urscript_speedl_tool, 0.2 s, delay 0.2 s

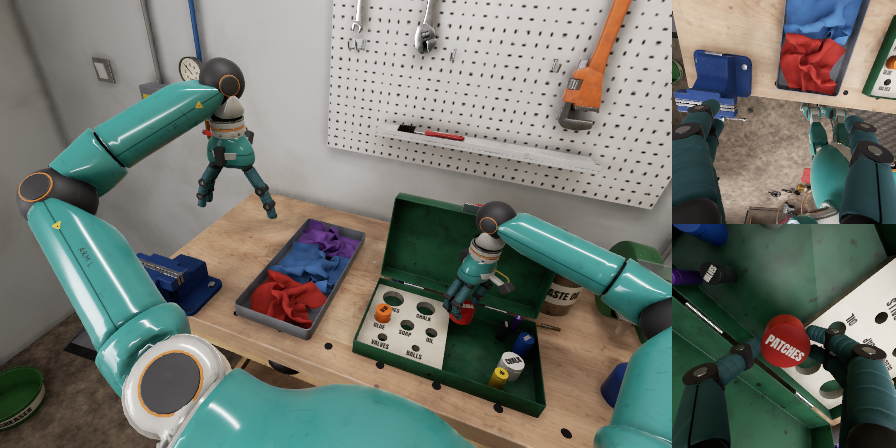R 325 584 570, 0 100 0, -86 0 -51, 45, tips 0 -31 145, 12 30 147, -12 32 147. L -180 368 613, 0 100 0, 96 0 -29, 126, tips 0 75 145, 12 -74 147, -12 -74 147. Base. Camera 665, 3 55 83, 100 -5 0

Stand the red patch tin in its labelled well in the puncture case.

speedl(in_tool([-0.124, 0.084, 0.001, 0.01, -0.02, 0.08]), a=5) # right
rq_move(194) # right
set_thumb([0.000, 0.000, 0.000]) # right
set_index([0.000, 0.000, 0.000]) # right
set_middle([0.000, 0.000, 0.000]) # right
speedl(in_tool([0.000, 0.000, 0.000, 0.00, 0.00, 0.00]), a=5) # left
rq_move(0) # left
set_thumb([0.000, 0.000, 0.000]) # left
set_index([0.000, 0.000, 0.000]) # left
set_middle([0.000, 0.000, 0.000]) # left
set_base([0.000, 0.000, 0.00])
